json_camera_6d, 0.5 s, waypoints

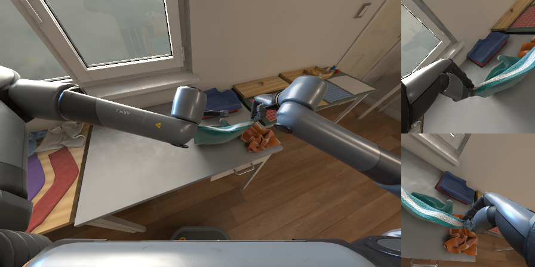R 221 -64 540, -1 58 81, -9 -81 58, 0, tips 15 40 124, 24 54 126, 6 46 123, -13 48 121. L -20 -40 527, -1 58 82, 9 81 -57, 0, tips 16 -36 125, 24 -50 125, 6 -52 125, -13 -48 121. Base. Head 0 50. Camera 1373, 0 -64 -77
{"right": {"position": [0.221, -0.064, 0.540], "rotation": [-0.996, 0.069, -0.058, -0.089, -0.811, 0.578], "gripper": 0.000, "thumb": [0.015, 0.040, 0.124], "index": [0.024, 0.054, 0.126], "middle": [0.006, 0.046, 0.123], "ring": [-0.013, 0.048, 0.121]}, "left": {"position": [-0.020, -0.040, 0.527], "rotation": [0.996, -0.067, 0.060, 0.090, 0.813, -0.575], "gripper": 0.000, "thumb": [0.016, -0.036, 0.125], "index": [0.024, -0.050, 0.125], "middle": [0.006, -0.052, 0.125], "ring": [-0.013, -0.048, 0.121]}, "base": [0.000, 0.000, 0.000], "head": [-0.002, 0.873]}

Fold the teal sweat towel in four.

{"right": {"position": [0.221, -0.064, 0.539], "rotation": [-0.996, 0.067, -0.057, -0.088, -0.810, 0.579], "gripper": 0.000, "thumb": [0.020, 0.066, 0.111], "index": [0.022, 0.036, 0.118], "middle": [0.006, 0.041, 0.120], "ring": [-0.013, 0.048, 0.121]}, "left": {"position": [-0.020, -0.040, 0.527], "rotation": [0.996, -0.062, 0.065, 0.088, 0.816, -0.572], "gripper": 0.000, "thumb": [0.021, -0.066, 0.112], "index": [0.022, -0.034, 0.118], "middle": [0.006, -0.042, 0.120], "ring": [-0.012, -0.047, 0.121]}, "base": [0.000, 0.000, 0.000], "head": [-0.002, 0.872]}
